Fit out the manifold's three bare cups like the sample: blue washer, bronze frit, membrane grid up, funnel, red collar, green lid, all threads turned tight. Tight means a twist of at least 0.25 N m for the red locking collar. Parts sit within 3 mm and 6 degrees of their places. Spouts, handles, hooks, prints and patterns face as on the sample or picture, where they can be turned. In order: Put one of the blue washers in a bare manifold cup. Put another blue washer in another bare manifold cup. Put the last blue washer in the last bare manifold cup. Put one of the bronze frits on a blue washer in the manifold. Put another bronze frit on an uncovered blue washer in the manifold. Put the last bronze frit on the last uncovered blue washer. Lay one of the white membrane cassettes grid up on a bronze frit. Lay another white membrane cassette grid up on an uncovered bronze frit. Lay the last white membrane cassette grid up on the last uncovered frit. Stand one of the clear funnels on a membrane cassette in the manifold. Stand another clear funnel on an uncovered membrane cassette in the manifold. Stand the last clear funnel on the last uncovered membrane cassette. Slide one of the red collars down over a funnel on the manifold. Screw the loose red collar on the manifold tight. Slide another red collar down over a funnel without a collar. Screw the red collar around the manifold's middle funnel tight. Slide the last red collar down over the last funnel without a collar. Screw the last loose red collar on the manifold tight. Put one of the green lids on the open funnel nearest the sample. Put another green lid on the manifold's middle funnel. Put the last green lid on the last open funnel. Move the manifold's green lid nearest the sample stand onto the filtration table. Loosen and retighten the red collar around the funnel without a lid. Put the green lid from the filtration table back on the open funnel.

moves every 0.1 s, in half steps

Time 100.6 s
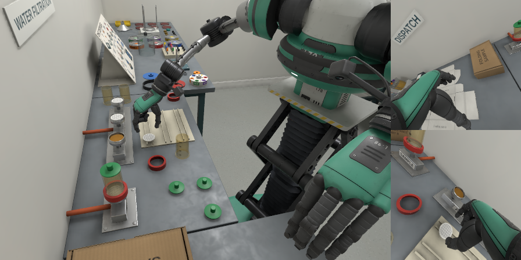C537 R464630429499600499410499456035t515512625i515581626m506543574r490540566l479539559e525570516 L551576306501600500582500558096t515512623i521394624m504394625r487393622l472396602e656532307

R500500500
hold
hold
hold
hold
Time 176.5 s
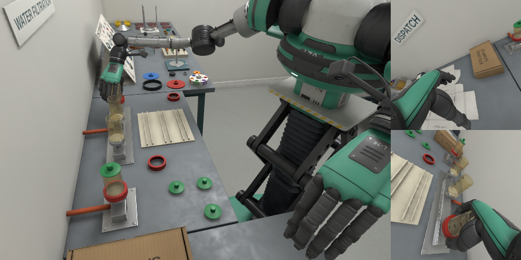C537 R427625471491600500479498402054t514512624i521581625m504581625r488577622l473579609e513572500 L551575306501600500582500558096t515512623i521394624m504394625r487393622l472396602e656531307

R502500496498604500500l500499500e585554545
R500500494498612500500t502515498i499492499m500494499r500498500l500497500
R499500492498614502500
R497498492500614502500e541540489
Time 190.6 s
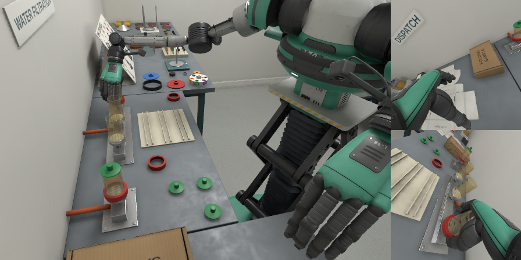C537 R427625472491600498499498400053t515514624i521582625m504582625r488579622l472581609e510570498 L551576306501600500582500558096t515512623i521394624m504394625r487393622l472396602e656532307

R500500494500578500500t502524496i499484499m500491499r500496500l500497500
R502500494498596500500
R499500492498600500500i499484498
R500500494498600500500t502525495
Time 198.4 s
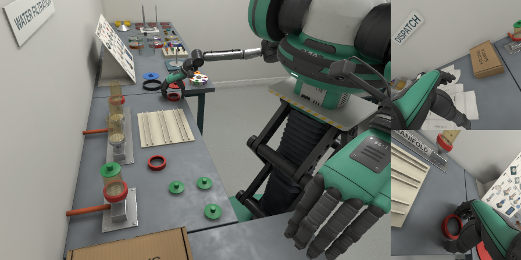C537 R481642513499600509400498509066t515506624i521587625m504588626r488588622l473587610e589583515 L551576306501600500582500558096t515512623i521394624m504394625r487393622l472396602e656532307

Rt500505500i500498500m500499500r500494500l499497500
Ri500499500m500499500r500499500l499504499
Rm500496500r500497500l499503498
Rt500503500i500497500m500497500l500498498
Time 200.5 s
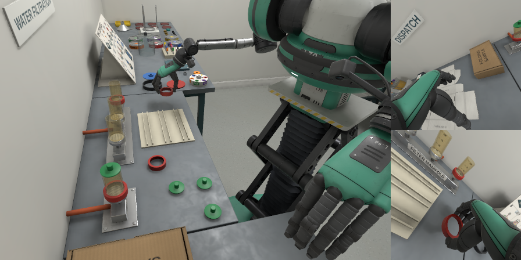C537 R472628499496600508404498472054t515512624i521582625m503581625r488576622l472578609e578576524 L551575306501600500582500558096t515512623i521394624m504394625r487393622l472396602e656531307

R442442416498440500500
R444442415498440500500
R444444415498440500500
R444444415500440500500
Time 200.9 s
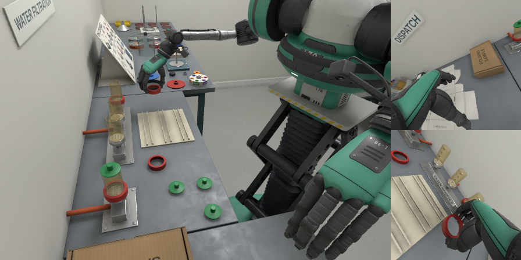C537 R461616481493600506424498435054t515512624i521582625m503581625r488576622l472578609e558570529 L551576306501600500582500558096t515512623i521394624m504394625r487393622l472396602e656532307

R444444415500440500500
R442442416500440500500
R442442416498440500500e379426482
R446444415498440500500e380396476
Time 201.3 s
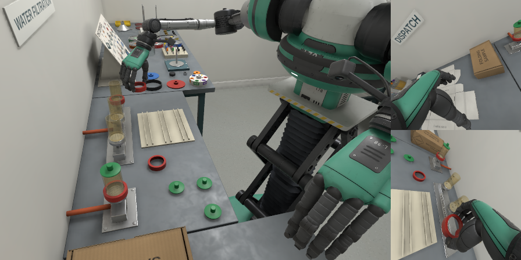C537 R449605463492600502458499409054t515512624i521582625m503581625r488576622l472578609e533558527 L551575306501600500582500558096t515512623i521394624m504394625r487393622l472396602e656531307

R453454425498448500500e390362467
R463470448498462500500e411340460
R468480468498474500500e432346446
R472488470500478500500e442390434
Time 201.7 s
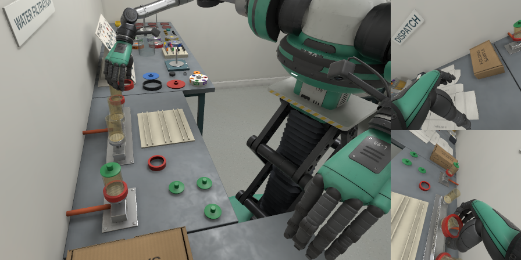C537 R441598452492600500487498401054t515512624i521582625m503581625r488576622l472578609e514528518 L551576306501600500582500558096t515512623i521394624m504394625r487393622l472396602e656532307

R475496461498476500500e452438435
R480512467498476500500e458482447
R487522479498480500500
R493518490
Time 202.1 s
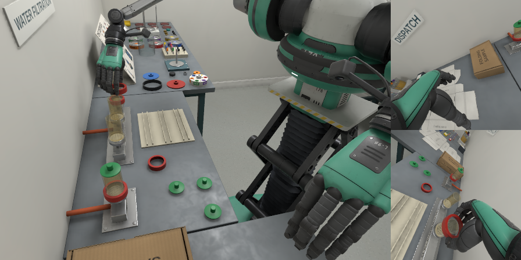C537 R437599445492600498503498400054t515512624i521582625m503581625r488576622l472578609e505521507 L551576306501600500582500558096t515512623i521394624m504394625r487393622l472396602e656531307

hold
hold
Rt499509500m501497500
hold
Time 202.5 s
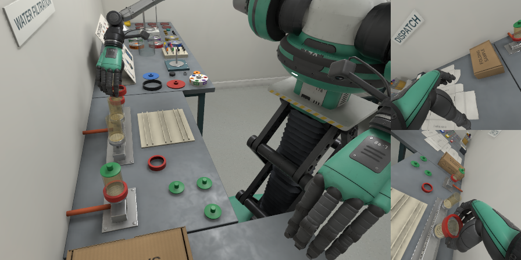C537 R437600445492600497504498400054t515512624i521582625m504581625r488576622l472578609e505521506 L551575306501600500582500558096t515512623i521394624m504394625r487393622l472396602e656531307

R500498500
R500488500
R500476500
R502462502
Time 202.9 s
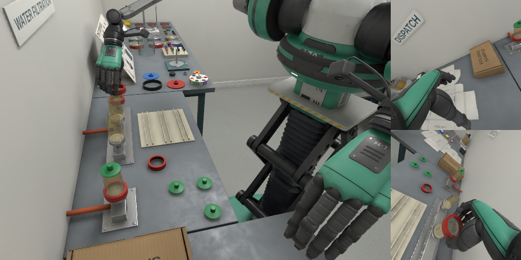C537 R437598445491600497504498400054t514512625i521582625m504581626r488576622l472578609e505521506 L551576306501600500582500558096t515512623i521394624m504394625r487393622l472396602e656531307

R502456502
R502456500t501509499i500495500
R500466498
R500480500
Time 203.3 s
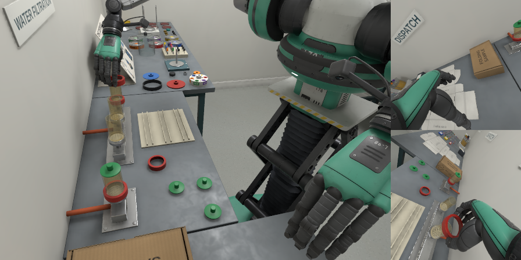C537 R437590445492600497504498400054t515512625i521582625m504581626r488576622l472578609e507519508 L551575306501600500582500558096t515512623i521394624m504394625r487393622l472396602e656531307

hold
hold
hold
R500498500
R498496506t502508499m500496499
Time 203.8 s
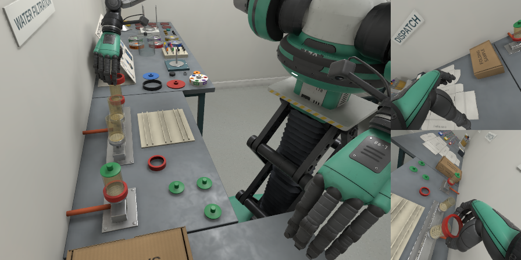C537 R437589445492600497504498400054t515513624i521582625m504581626r488576622l472578609e507519508 L551576306501600500582500558096t515512623i521394624m504394625r487393622l472396602e656531307

R497492518500500502500
R496488532500502504500
R497482546500504504500
R498482558500506502500
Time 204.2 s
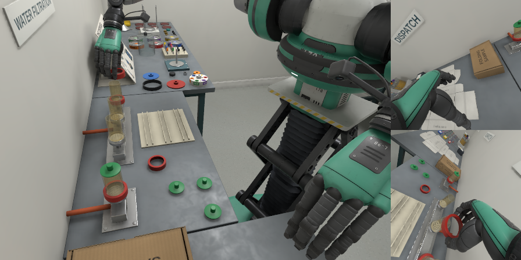C537 R436586452489599498502498400054t516512624i521582625m504581625r488576622l472578609e509521512 L551576306501600500582500558096t515512623i521394624m504394625r487393622l472396602e656531307

R498484564502506502500
R500490566502506502500
R504498562500506502500
R507506554500506500500
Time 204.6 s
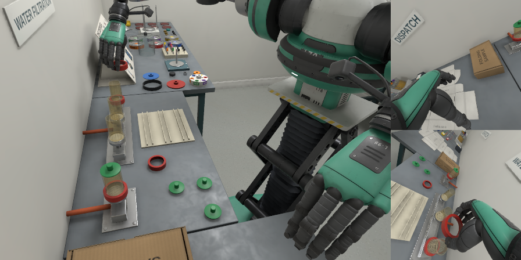C537 R436585465488599498498498400054t516512624i521582625m504581625r488576622l472578609e515530520 L551576306501600500582500558096t515512623i521394624m504394625r487393622l472396602e656531307

R509514540500506498500e521582515
R510520523500504496500e514584503
R508524501498500496500t499509500e503588488
R505524484500498496500e494582474
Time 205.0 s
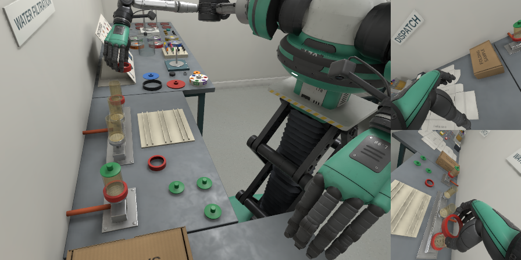C537 R438589468490599497496496400054t516512624i521582625m504581625r488576622l472578609e518547521 L551576306501600500582500558096t515512623i521394624m504394625r487393622l472396602e656531307

R502520464500496496500e485578461
R499514450500496498500e481568453
R498506440500494498500e477560447
R496498436502494500500e474548444
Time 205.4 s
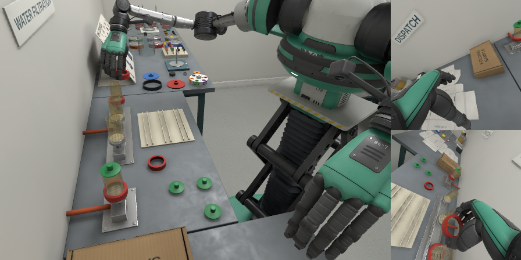C537 R438592458492600497500496400054t515512625i521582625m504581625r488576622l472578609e515561512 L551576306501600500582500558096t515512623i521394624m504394625r487393622l472396602e656531307

R496492436502494500500e474538444
R496486442500494502500e477526449
R497486454500496502500e481520457
R498488466500496502500e486512469
